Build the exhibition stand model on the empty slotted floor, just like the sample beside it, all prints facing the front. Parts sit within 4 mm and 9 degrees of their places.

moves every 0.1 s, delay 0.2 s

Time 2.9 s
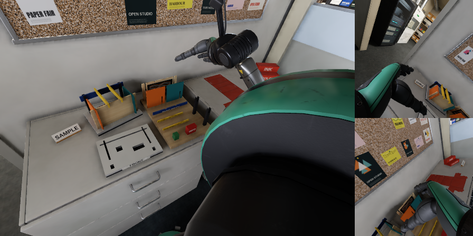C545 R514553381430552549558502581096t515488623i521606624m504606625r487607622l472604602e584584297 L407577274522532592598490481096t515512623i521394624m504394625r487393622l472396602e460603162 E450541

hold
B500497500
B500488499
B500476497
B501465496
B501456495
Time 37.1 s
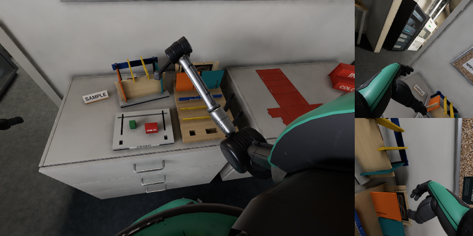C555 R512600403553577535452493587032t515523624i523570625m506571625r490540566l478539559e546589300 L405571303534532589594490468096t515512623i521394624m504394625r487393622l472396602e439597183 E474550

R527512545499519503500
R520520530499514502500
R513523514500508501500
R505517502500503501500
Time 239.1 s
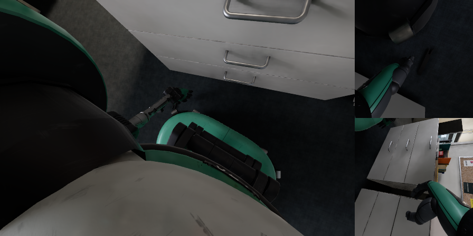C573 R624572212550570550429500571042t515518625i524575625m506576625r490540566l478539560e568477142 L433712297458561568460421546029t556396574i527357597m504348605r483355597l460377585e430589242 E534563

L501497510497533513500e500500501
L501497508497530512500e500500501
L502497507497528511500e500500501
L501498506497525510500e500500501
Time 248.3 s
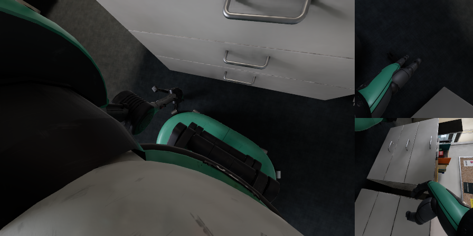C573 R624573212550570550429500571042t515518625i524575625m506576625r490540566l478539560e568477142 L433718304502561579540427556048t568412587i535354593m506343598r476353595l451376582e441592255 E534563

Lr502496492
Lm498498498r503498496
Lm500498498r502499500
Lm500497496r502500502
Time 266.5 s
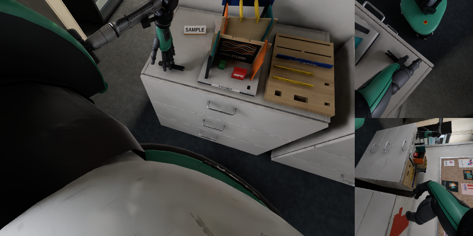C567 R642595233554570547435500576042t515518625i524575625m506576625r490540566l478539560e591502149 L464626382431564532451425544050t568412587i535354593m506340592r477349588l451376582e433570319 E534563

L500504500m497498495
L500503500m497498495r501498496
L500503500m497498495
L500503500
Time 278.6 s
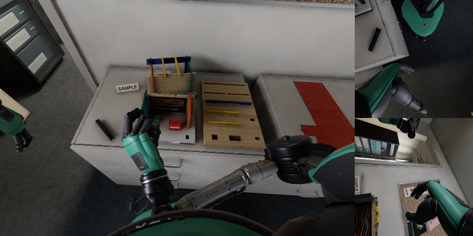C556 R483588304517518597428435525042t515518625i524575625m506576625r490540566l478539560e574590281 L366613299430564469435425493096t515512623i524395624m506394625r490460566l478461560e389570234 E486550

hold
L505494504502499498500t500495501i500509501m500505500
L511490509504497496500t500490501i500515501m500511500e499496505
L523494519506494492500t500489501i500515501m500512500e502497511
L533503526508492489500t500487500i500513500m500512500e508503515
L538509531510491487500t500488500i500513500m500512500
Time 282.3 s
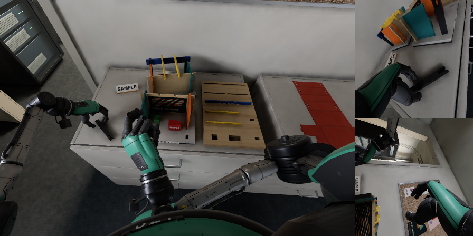C556 R483588304516518597428435524042t515518625i524575625m506576625r490540566l478539560e573590282 L419645340499600499428499431036t515479625i524427625m506428625r490460566l478461559e414588245 E486550

L500502500
L500503500
L500503500
L500503500
L500503500
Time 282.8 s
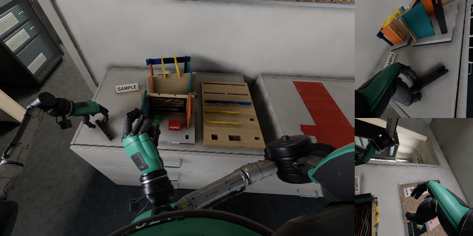C556 R483588304516518597428435524042t515518625i524575625m506576625r490540566l478539560e573590282 L419646340499600499428498431036t515479625i524427625m506428625r490460566l478461559e414588245 E486550

L500503500
L500503500
L500500500
Lm500499500
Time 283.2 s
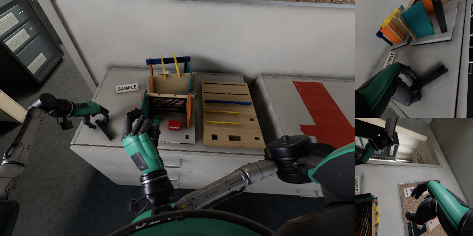C556 R483588304516518597428435524042t515518625i524575625m506576625r490540566l478539560e573590282 L419647340499600499428499431036t515479625i524428625m506428625r490460566l478461559e414588245 E486550

hold
hold
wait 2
Lt500498500i500501500m500501500
L500500499t500494500i500504500m500505500
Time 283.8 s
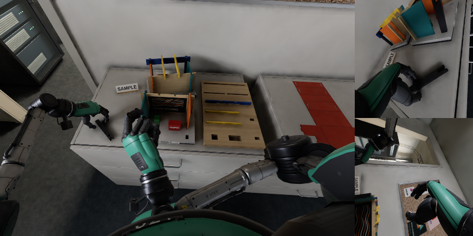C556 R483588304516518597428435524042t515518625i524575625m506576625r490540566l478539560e573590282 L419647340499600499428499431036t515479625i524427625m506427625r490460566l478461559e414588245 E486550

L500499499
Lt500495500i500504500m500505500
Lt500495500i500504500m500505500
Lt500495500i500504500m500505500
Lt500495500i500504500m500505500
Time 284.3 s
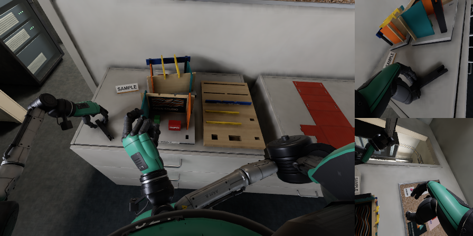C556 R483588304516518597428435524042t515518625i524575625m506576625r490540566l478539560e573590282 L419647340499600499428499431024t515472625i524432625m506434625r490460566l478461559e414589245 E486550

Lt500495500i500505500m500505500
Lt500495500m500505500
Lt500500499i500505500m500499500
Lt500496499i499501500m500502499
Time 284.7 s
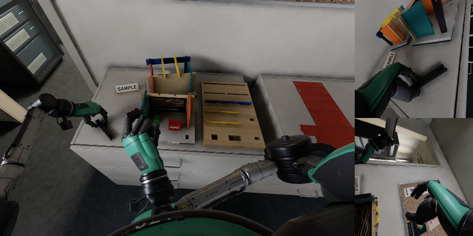C556 R483588304516518597428435524042t515518625i524575625m506576625r490540566l478539560e573590282 L419647340499600499428499431015t515468625i524437625m506438626r490460566l478461559e414589245 E486550

Lt500490497i499503499m500505498r500500498l501500499
Lt501484495i499505498m500508497r500500497l501500497
Lt502482494i499507497m500509496
Lr500500497l501500497
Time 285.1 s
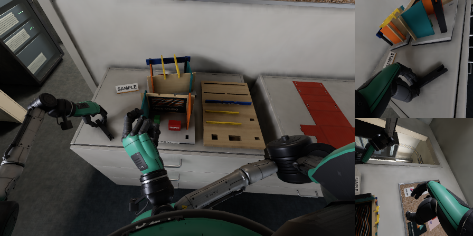C556 R483588304516518597428435524042t515518625i524575625m506576625r490540566l478539560e573590282 L419647340499600499428499431014t515467624i524438625m506438626r490460565l479461558e414588245 E486550

Lt501484495r500500497l500500498
Li499507498r500500497l500500498
Lr500500497l500500498
hold
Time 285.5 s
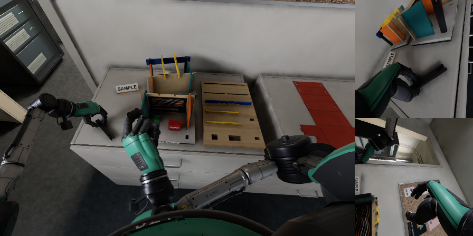C556 R483588304516518597428435524042t515518625i524575625m506576625r490540566l478539560e573590282 L419647340499600499428499431013t515467624i524438625m507439625r490460561l479461555e414588245 E486550

Lr500499497l500499498
hold
hold
Lr499499499l500499498
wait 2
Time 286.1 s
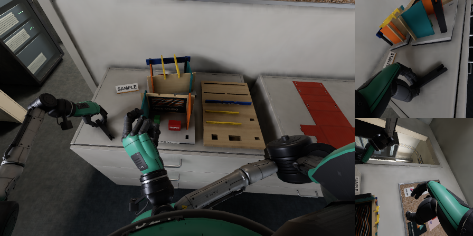C556 R483588304516518597428435524042t515518625i524575625m506576625r490540566l478539560e573590282 L419647340499600499428499431013t515467624i524438625m507439625r490459557l478459552e414589245 E486550

L500496500r500499499l500499499
L500492500
L500487500
L500484500
L500480500
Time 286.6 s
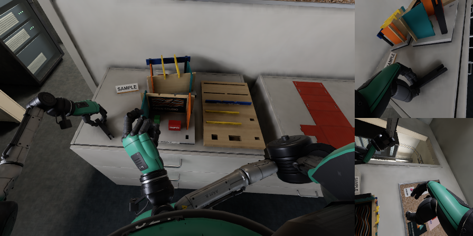C556 R483588304516518597428435524042t515518625i524575625m506576625r490540566l478539560e573590282 L419644340499600499428499431013t515467624i524438625m507439625r490458556l478458551e414588245 E486550

L500478500
L500478499
L500481500
L500488500
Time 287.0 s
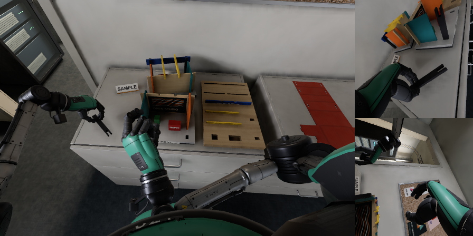C556 R483588304516518597428435524042t515518625i524575625m506576625r490540566l478539560e573590282 L419637340499600499428498431013t515467624i524438625m507439625r490458556l478458551e412588244 E486550

hold
hold
hold
R492501500 L500497500499499497500
R482503501 L501493500497498493500
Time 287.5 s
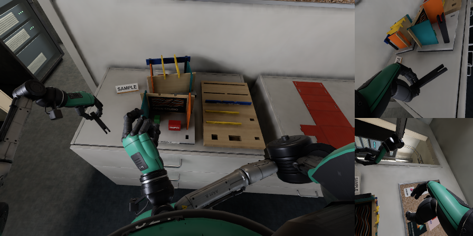C556 R483588304516518597428435524042t515518625i524575625m506576625r490540566l478539560e573590282 L419633340499600499428498431013t515467624i524438625m507439625r490458556l478458551e411587244 E486550

R470505502 L501489501495497489500
R462506502 L501487502493496486500
R457507502501500500500e458507497 L502485502492495484500
R456507502e457504496 L502485501492495483500
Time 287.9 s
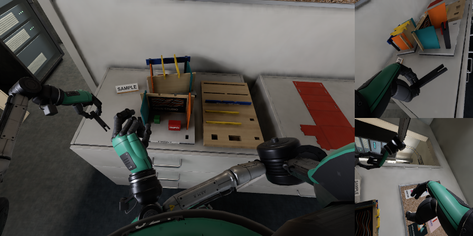C556 R473590305517518597428435524042t515518625i524575625m506576625r490540566l478539560e563593280 L420630340512599493431503428013t515467624i524438625m507439625r490458556l478458551e411585247 E486550

R456507502500500500500e457502495 L502485501492495483500
R456506502500500499500 L501485501492495483500
R455507502 L502485501492495483500
R455507503500500500500 L502486501492495483500
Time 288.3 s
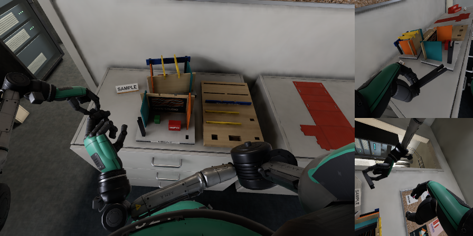C556 R455593306518517597428435524042t515518625i524575625m506576625r490540566l478539560e546595278 L422624340536592484438511423013t515467624i524438625m507439625r490458556l478458551e412582252 E486550

R456508503500500500500 L502486501492495484500
R459508505 L502486501492495484500
R464508512500500500500 L502486501492495484500
R471508520 L502487500493496484500
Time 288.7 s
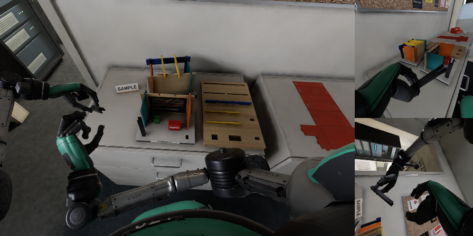C556 R438596307519516597428435525042t515518625i524575625m506576625r490540566l478539560e530593273 L423618340557579478447515417013t515467624i524438625m507439625r490458556l478458551e412579256 E486550

R483507527 L502490500494497487500
R494506530 L502492500496497490500
R501505527
R503504522
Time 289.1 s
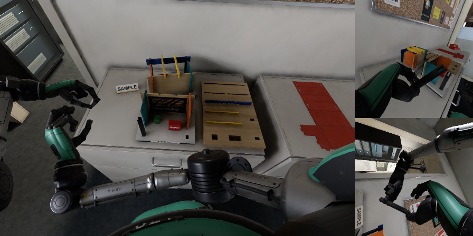C556 R429599316519516597428435525042t515518625i524575625m506576625r490540566l478539560e522589272 L425613341572565475454518413013t515467624i524438625m507439625r490458556l478458551e413577259 E486550

R503502512
hold
hold
hold
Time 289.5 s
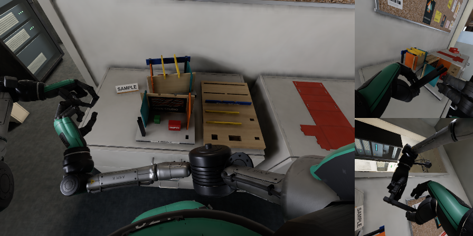C556 R430600322519516597428435525042t515518625i524575625m506576625r490540566l478539560e523589274 L425612340573564476455518413013t515467624i524438625m507439625r490458556l478458551e413577259 E486550

Lt502484495m499509497r500499499
R501499501
R503499505
R505499510500501501500
R507500514500502501500
R506500515
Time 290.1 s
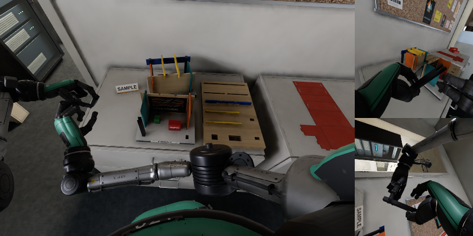C556 R431600323519516597428435525042t515518625i524575625m506576625r490540566l478539560e524589275 L425612340573564476455518413013t516467624i524438625m507439626r490457555l478458550e413577259 E486550

R505501514
R504501513
R503502513
R503502512
